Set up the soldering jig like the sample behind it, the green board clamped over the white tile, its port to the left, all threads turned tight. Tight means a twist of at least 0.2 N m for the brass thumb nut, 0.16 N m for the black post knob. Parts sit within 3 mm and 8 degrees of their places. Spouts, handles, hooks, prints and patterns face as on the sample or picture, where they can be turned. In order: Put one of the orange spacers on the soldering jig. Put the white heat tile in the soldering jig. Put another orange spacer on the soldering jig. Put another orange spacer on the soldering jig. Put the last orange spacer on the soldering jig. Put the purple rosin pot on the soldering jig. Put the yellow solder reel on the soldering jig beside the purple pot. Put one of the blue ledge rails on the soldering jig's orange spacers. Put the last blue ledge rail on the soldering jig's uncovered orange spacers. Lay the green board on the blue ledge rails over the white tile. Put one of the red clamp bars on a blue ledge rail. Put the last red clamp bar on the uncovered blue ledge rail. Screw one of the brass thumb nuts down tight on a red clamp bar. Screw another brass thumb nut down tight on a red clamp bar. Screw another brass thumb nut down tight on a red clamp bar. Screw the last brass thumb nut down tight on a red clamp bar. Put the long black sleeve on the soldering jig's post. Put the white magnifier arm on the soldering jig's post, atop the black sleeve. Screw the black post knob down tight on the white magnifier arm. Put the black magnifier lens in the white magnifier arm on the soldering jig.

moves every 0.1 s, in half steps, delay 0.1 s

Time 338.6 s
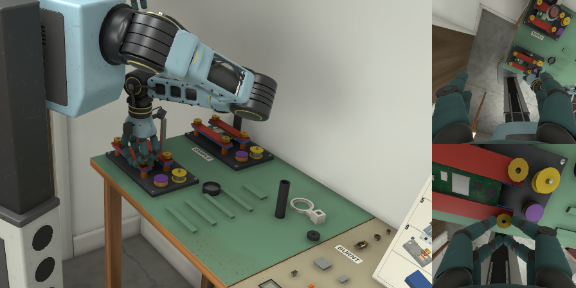C527 R463674560500600500572500431020t518482631i519518631m481506627r481492628e529609523 L442581612500600500586500449112t519566631i519434631m481434631r481566631e367539616

R493500522501658498500i499483494
R498500522501658498500i499484494
R504500521501660498500t500510496i499485494m500497498r500504498
R510500520503660500500t500509497i499486495m500498499r500502499
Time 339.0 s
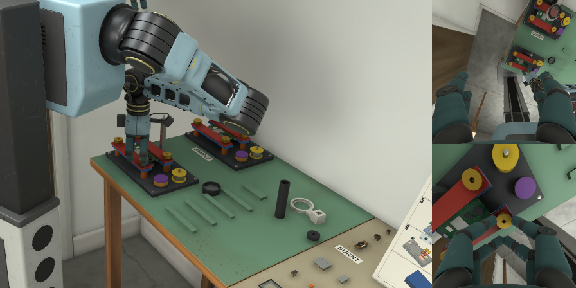C527 R462674564500600499494499400020t519482631i519518631m481505627r481493628e524617521 L442581612500600500586500449112t519566631i519434631m481434631r481566631e367539616

R514500518503660500500t500508498i499488496m500499500r500501500
R517500514500658500500i499488496
R521500509500658500500i499488496m500499500
R525500504500658500500t500507498i499489496m500499500r500501500
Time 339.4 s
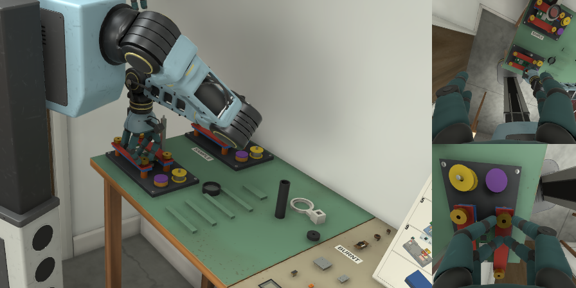C527 R463674567500600500419500441020t519482631i519518631m481506628r481492628e520623517 L442581612500600500586500449112t519566631i519434631m481434631r481566631e367539616

R526500500501656498500t500506498i499490497m500501500r500499500e479528463
R521500496501640498500t500505498i499492497m500503500r500498500
R518500494501616498500i498493498m500504501r500497501
R512500494500578500500t500504499i498493498r500497501
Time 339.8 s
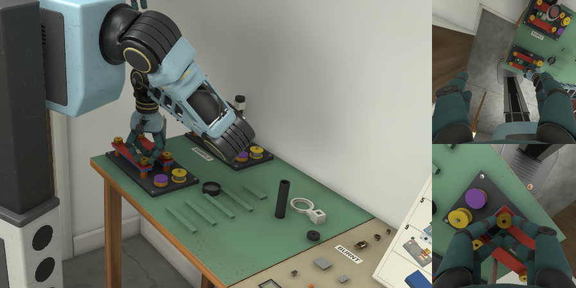C527 R467674568500600500402500521020t519482631i519519631m481507628r481491628e516628511 L442581612500600500586500449112t519566631i519434631m481434631r481566631e367539616

Rt500507498i498489496m500498500r500501499
Rt500510497i498484494m500493497r500507497
Ri498483494m500492497r500508497
Ri498483494
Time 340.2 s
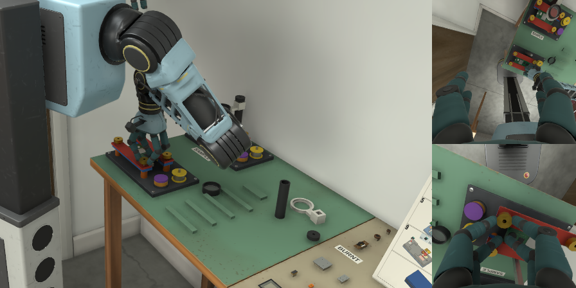C527 R469674568500600499414500552020t519483631i519519631m481507628r481491628e515630508 L442581612500600500586500449112t519566631i519434631m481434631r481566631e367539616

Rt500509497i498485495m500497499r500503499
Rt500506498i499489496m500498499r500502499
Rt500502500i500496499m500499500r500501500
Rt500499500i500501500m500501500r500499500
R498500499501498498500t500497500i500503500m500503500r500497500
R498500499501494498500t500495500i500505500m500505500r500495500
R493500499500470500500t500493500i500507500m500513502r500489502
R488498499500440500500t500496500i500504500m500514503r500488503
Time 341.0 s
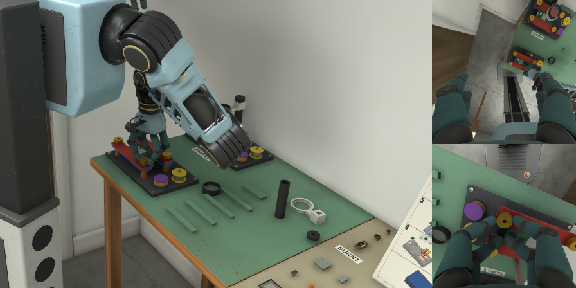C527 R469674568500600500414501551026t519480631i519522631m481508628r481490628e515630508 L442581612500600500586500449112t519566631i519434631m481434631r481566631e367539616

R484498495500402500500i500501500m500512503r500489503
R482498491500374500500
R483500486500356500500m500504501r500496501
R487500484500348500500r500497500
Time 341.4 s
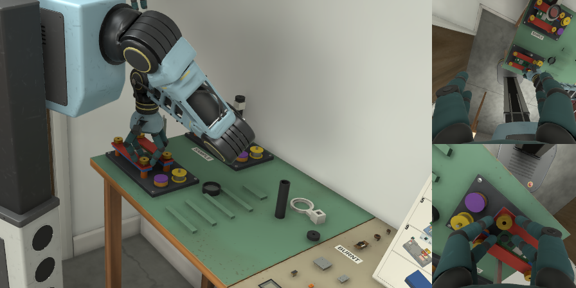C527 R467674567501600500401501510034t519476631i519525631m481522631r481479631e517627511 L442581612500600500586500449112t519566631i519434631m481434631r481566631e367539616

R490500484500344500500m500502500r500498500
R491498485497342500500
R493500487497342500500
R494500488497342500500
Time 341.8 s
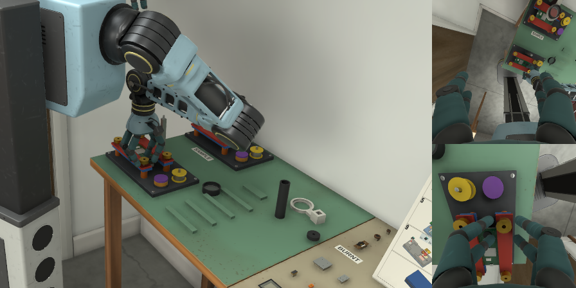C527 R465674565501600500426501433033t519476631i519525631m481524631r481476631e522621515 L442581612500600500586500449112t519566631i519434631m481434631r481566631e367539616

R497500488500344500500
R500498487500344500500
R500498487500344500500
R503498487500342500500
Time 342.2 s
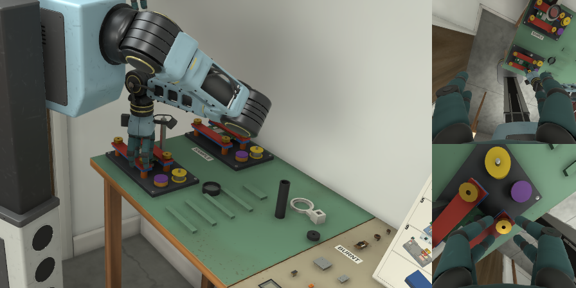C527 R464674564500600500503500400033t519476631i519525631m481524631r481476631e526615519 L442581612500600500586500449112t519566631i519434631m481434631r481566631e367539616

R506498489500342500500
R507498491500342500500
R509500492498344499500
R509500495498344499500
